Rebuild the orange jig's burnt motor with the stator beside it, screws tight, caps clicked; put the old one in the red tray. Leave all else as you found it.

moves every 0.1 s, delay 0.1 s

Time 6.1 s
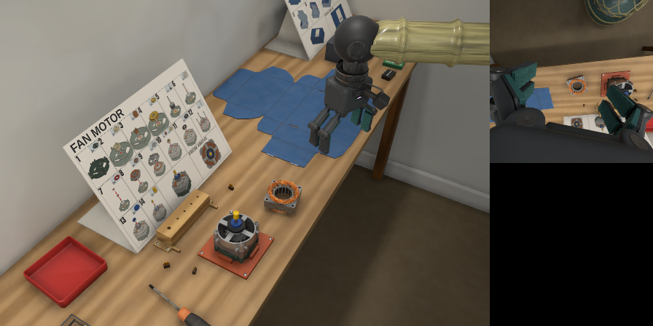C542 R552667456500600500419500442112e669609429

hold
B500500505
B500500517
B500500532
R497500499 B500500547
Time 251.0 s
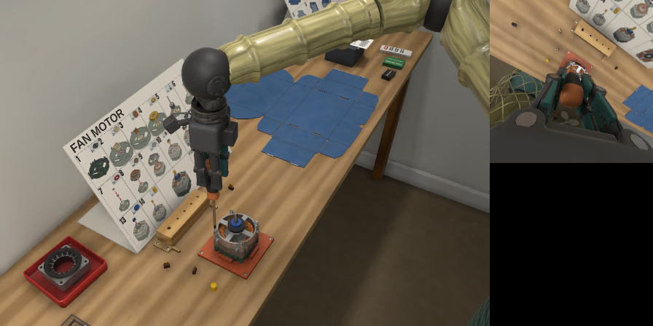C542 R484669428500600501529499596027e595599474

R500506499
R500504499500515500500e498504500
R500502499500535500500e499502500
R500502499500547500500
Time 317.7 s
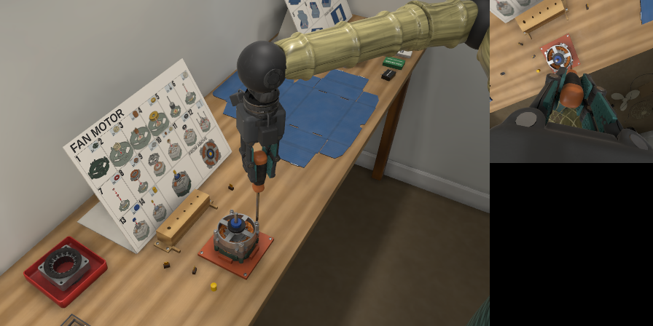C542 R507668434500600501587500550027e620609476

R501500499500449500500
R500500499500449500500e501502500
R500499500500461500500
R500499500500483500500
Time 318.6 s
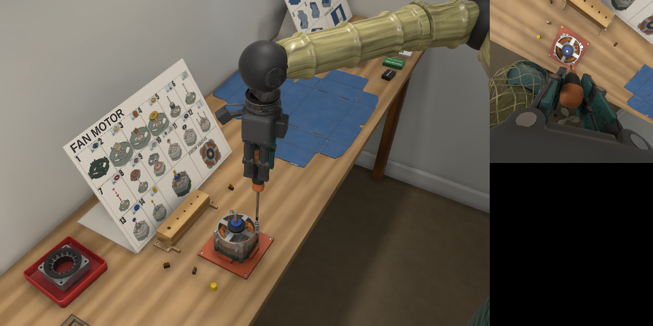C542 R508668434500600501531499595027e620610476

R500506499500500499500
R500506499500503499500
R500504500500521500500e499504500
R500502500500540500500e498503500
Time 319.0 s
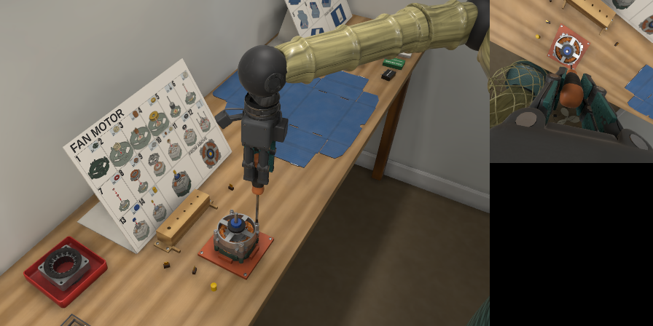C542 R508670433500600501537499593027e620611476

R500503500500548500500
R500503500500551500500
R500503499500551500500e499501500
R499503500500551499500
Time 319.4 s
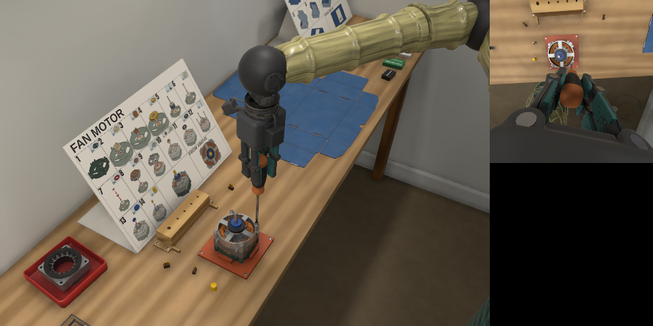C542 R508670433500600501589500546027e620610476

R499503500500551499500
R500503500500551500500e500500500
R501503499501550500500
R500503500500551500500e499502500
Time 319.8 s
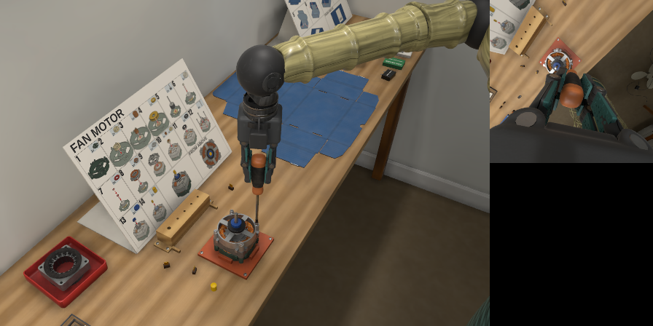C542 R507670433500600500596500473027e620610476

R500503500500551499500
R500503500500551499500
R500503500500551499500e498500500
R501503500500550499500
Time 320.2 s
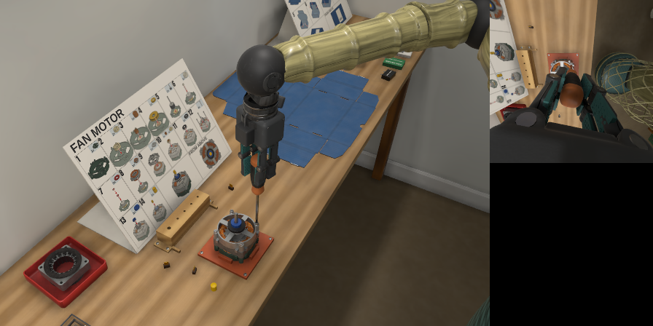C542 R507670434500600500551500414027e620609476

R501503500500550500500e501502500
R501503500500551499500
R501503499500551499500
R500503499500551499500e498500500
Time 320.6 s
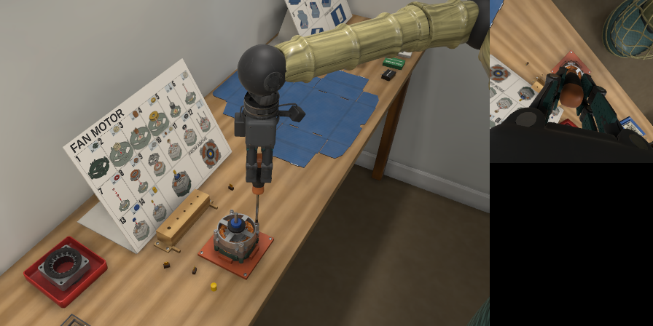C542 R507670434500600499478499403027e620609476

R501503499500551499500
R501503500500550499500e499500500
R501503500500550499500
R501503500500550499500e499500500
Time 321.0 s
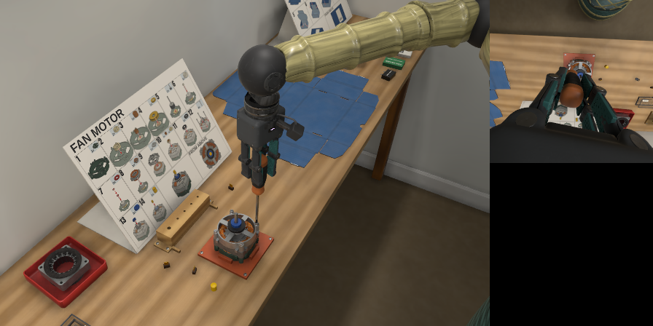C542 R508670434500600500417500444027e620608476

R501503499500551499500
R501503499500551499500e498501500
R500503499500550499500
R500499499500536499500
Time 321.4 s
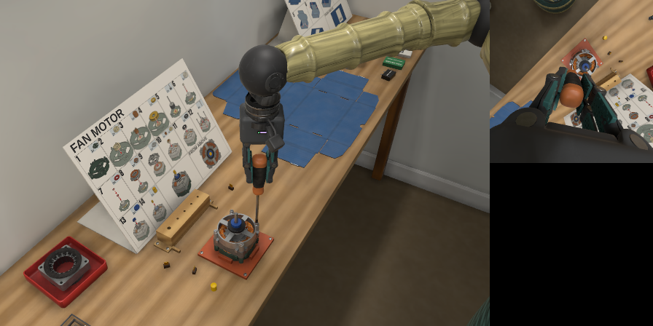C542 R508670434499600500401499517027e620608476

R501493500
R501491500500492500500e502500500
R500494499500472500500e499502500
R500499499500459499500e498501500
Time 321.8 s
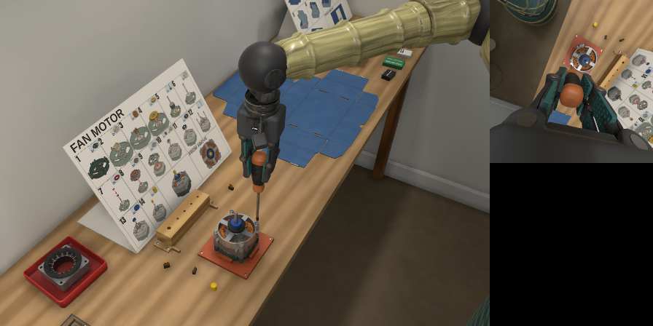C542 R508668434500600500403500526027e621608476

R499500499500452499500
R499499499500450500500e499501500
R500499499500448500500
R500500500500448500500e499502500
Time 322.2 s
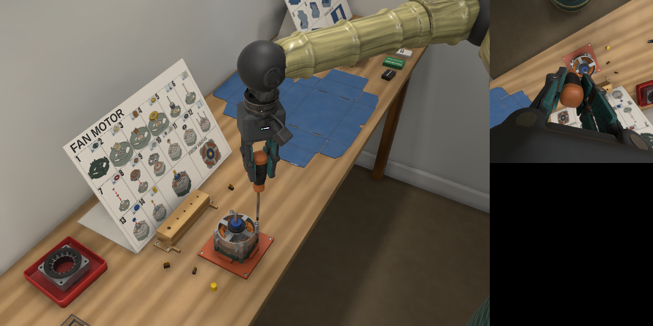C542 R508668434500600500410500456027e620608476

R499500500500448500500
R499500499500449499500e499503501
R500499499500449499500
R500499499500449500500
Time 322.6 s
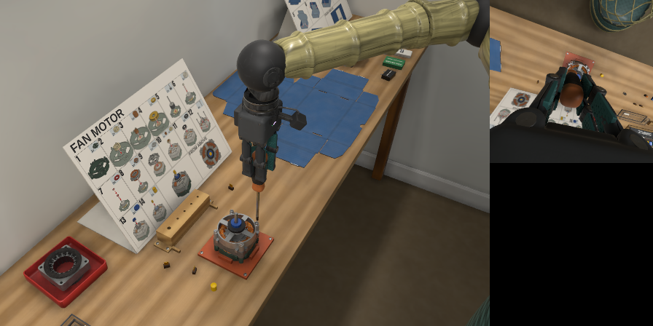C542 R508668434501600500467500405027e620609476

R500499499500448500500e499502500
R500499499500448500500
R500500499500448500500
R500500499500449500500e500502500
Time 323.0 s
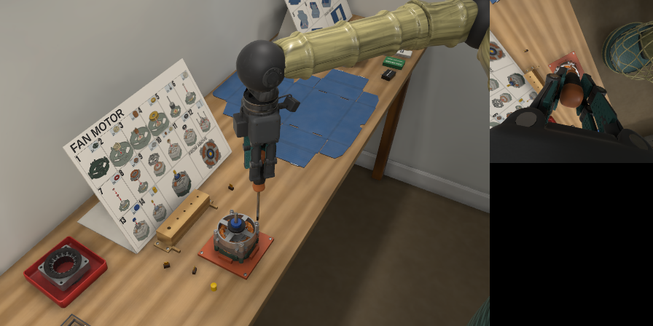C542 R507668434501600500544500410027e620609476

R500499499500448500500
R500500499500448500500e499504500
R500500499500449500500
R500500499500449500500
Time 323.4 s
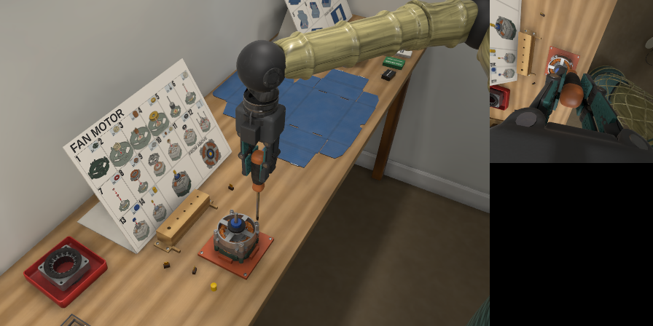C542 R508668434501600500594499467027e620610476

R499499499500448500500e499501500
R500499499501449500500
R500499500501448500500e501501500
R500499500500448500500
